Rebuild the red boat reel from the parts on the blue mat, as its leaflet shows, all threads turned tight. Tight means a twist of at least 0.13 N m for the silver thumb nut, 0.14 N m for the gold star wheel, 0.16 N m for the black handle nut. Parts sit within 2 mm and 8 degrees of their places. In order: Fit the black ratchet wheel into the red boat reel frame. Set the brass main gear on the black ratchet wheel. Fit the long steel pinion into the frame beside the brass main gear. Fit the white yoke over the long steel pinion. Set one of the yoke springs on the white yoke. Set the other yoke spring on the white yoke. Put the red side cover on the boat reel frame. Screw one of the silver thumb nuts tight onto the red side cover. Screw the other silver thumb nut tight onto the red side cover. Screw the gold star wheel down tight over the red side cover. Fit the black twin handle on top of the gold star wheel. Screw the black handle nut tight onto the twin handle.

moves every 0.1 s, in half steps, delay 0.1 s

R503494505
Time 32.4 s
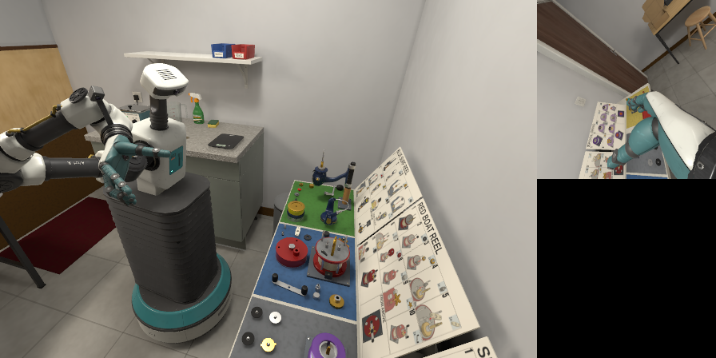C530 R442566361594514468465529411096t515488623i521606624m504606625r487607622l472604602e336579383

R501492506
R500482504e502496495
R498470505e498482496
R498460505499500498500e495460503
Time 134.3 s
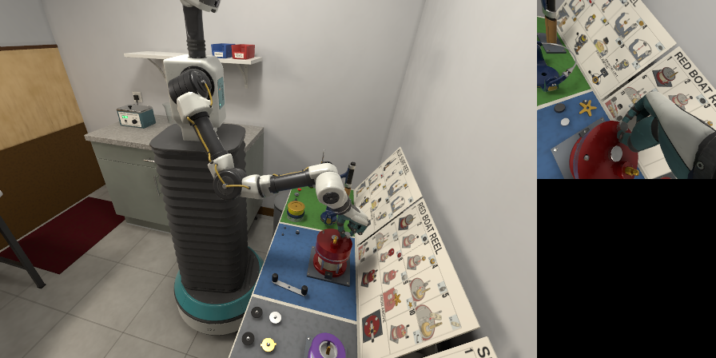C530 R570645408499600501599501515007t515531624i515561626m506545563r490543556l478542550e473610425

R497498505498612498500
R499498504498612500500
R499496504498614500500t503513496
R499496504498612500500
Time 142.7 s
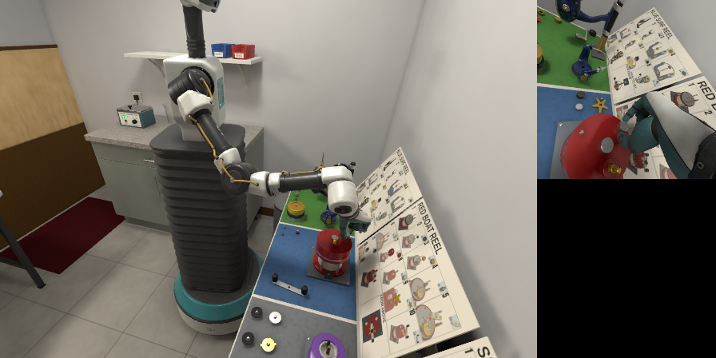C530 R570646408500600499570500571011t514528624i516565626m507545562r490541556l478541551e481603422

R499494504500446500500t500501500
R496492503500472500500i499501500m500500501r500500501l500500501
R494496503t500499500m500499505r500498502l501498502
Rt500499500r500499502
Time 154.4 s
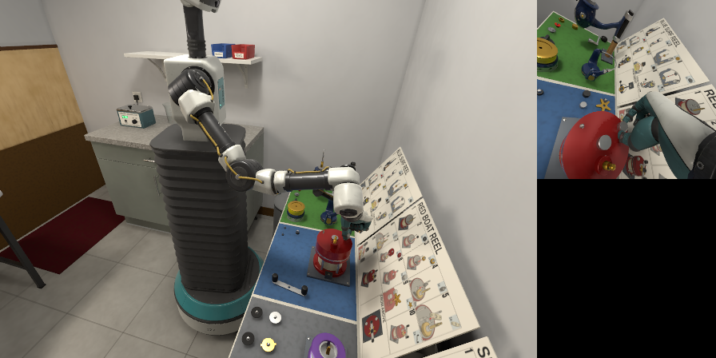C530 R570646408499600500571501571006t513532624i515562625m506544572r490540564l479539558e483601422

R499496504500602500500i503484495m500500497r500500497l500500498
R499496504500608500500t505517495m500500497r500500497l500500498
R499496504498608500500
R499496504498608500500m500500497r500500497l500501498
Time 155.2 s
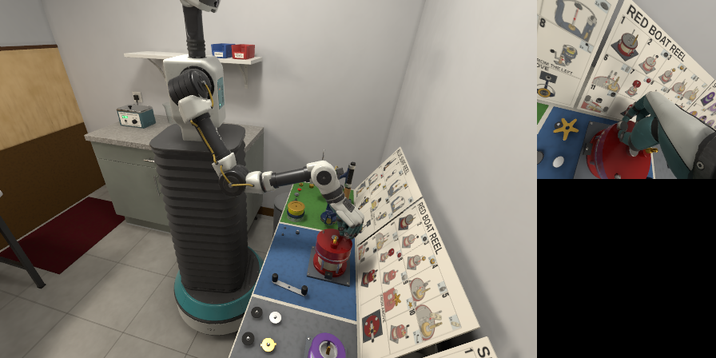C530 R569646408500600501579501438006t513533624i516562625m506544566r491540558l479540553e475617443

R501496504498608500500
R501496504498606502500
R503496504498602502500r500501499
R503494504498596502500
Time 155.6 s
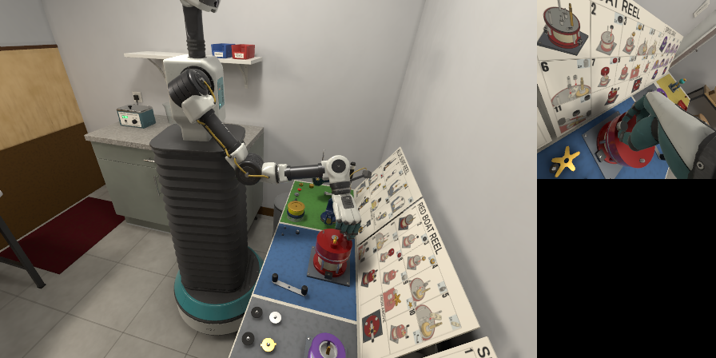C530 R569646408501600501514500401006t514533624i516562625m506545563r490541557l478541551e488610453

R500494502498578502500
R500494502500546502500t506518494r500502499
R500494502500516500500
hold
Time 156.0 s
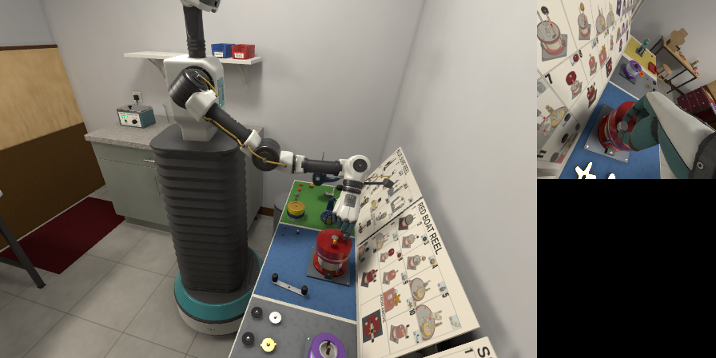C530 R570646408500600500462500407006t513533624i516563625m506545563r490542556l478541551e501597454

hold
R500494502500494500500t504511497i501490497
R500494502500482502500t500502500i500498500
R500496502500454502500t500498500i500502500
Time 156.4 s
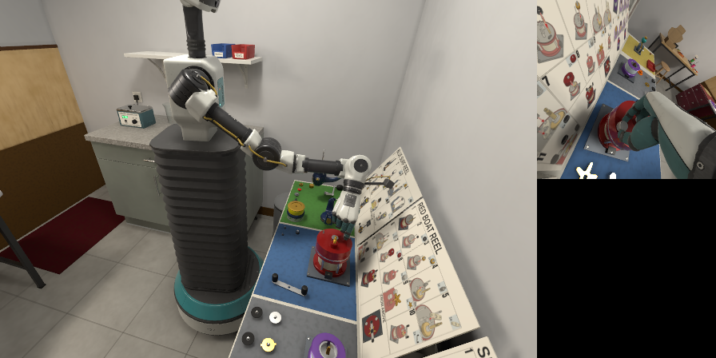C530 R569646408501600500462500408006t514533624i516563625m506545563r490543556l478541551e501597454

R500496500500424500500t500496500i501503500
R498496500500406500500i500503500
R496494501500398500500t500497500i500502500
R496494503500394500500t500497500i500501500m500500501r500499501l500500501
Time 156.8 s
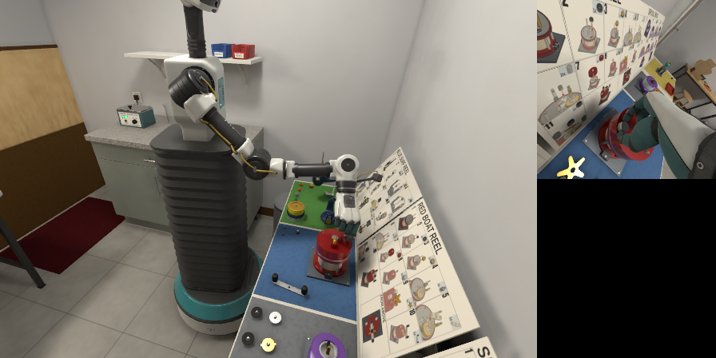C530 R570646408500600500507500400011t514529624i516566626m506545563r490543556l478541551e491608454

R496496503500392500500t501498500i499500500m500499505r500498504l500500503
R498496502500392500500t501499500m500499506l500499503
R500496500500392498500m500500506r500498506l501498506
R500496502500392498500m500500504r500500504l500499503
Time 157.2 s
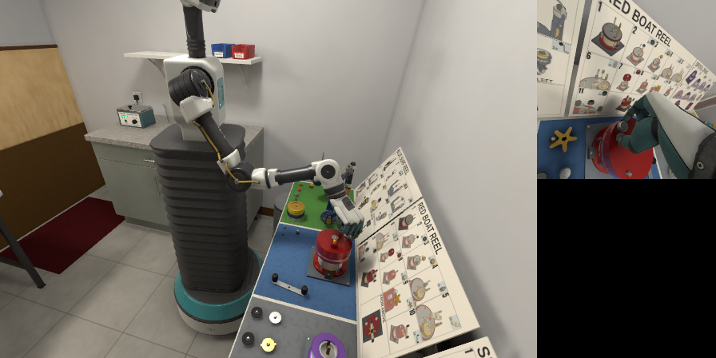C530 R569646408499600500573501431014t514527624i515567626m506544567r490541559l478541553e477616445

R498496502500392500500m500501504r500500504l500500503
R498496502502392500500m500500502r500500502l500500502
R500494500502392500500m500500502r500500502
R500494500502394500500m500500502r500500502
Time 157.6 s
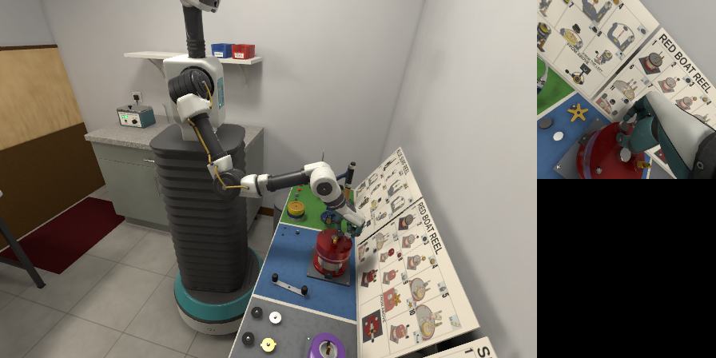C530 R570646408500600499600500500014t514527624i515567626m507544571r490541564l478540557e471614430

R500496502502396502500r500500502l501500501
R498496502502404502500
R498494502502416500500m500499501r500499501
R498494502500426500500l500499501
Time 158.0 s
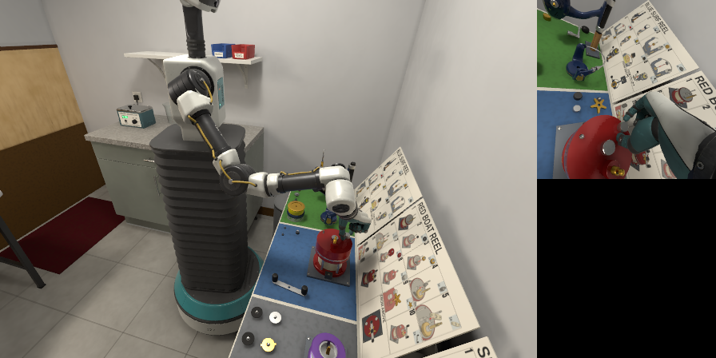C530 R570646408500600499575501567014t514527624i515567626m507544573r490541566l479540559e482603422

R499494504500446500500
R496494503500472500500
hold
hold
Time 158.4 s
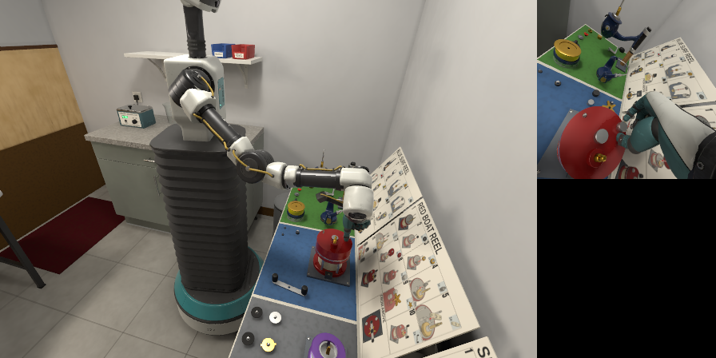C530 R570646408500600500544500590013t514527624i515567626m507543574r490540566l479539560e493592423

hold
Rt500505500i500493500
R499496504
R499496504500506500500t501505500i501493500
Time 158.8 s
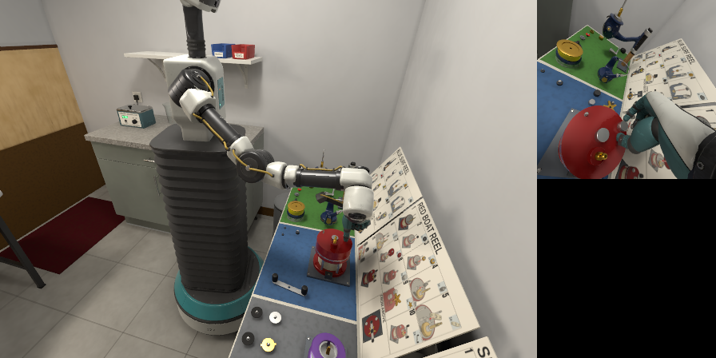C530 R570646408500600500544500590012t514527624i515566626m507543574r490540566l479539560e493592423

R498496502500516500500t501501500i501496499
R496496501500540500500t501508498i501491497r500500499l500500499
R496498501500564500500t501514496i502485495m500500497r500500497l501500497
R494496501500580498500t502519494i503482494
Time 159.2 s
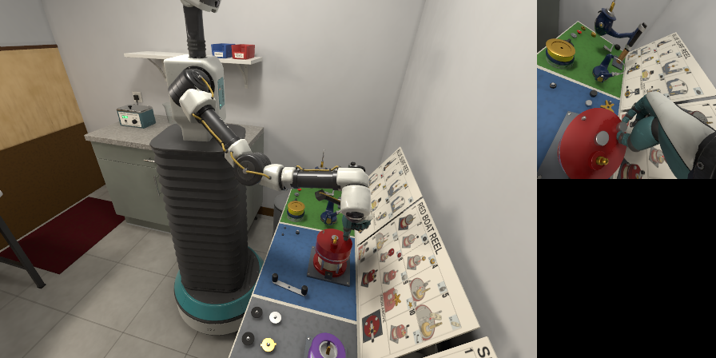C530 R570646408500600500556500583008t515530625i516562626m507543574r490540566l479539560e489596422

R496496503500590498500i503482493m500500497r500500497l501501497
R496496503500600500500t503517494i503481493m500500497r500500497l501500497
R498496502500606500500t504516495m500500497r500500497
R498496502498608500500m500500497r500500497l500500498
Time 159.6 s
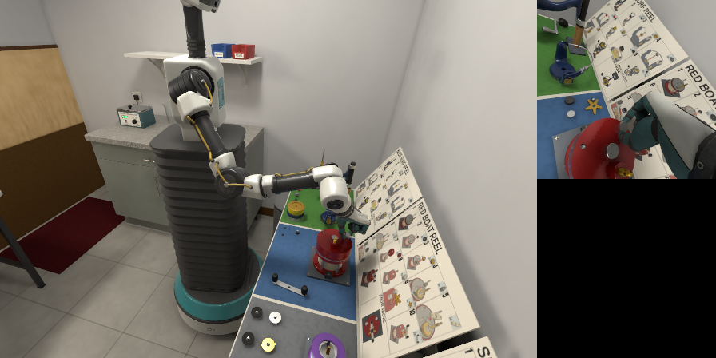C530 R570646408500600500593500536006t513532624i515562626m507543570r490540563l479539556e474609424

R499496504498608500500m500500497r500500497l500500498
R497496505498608500500
R496496503498608500500m500500497r500501497l500501498
R499496504498610500500
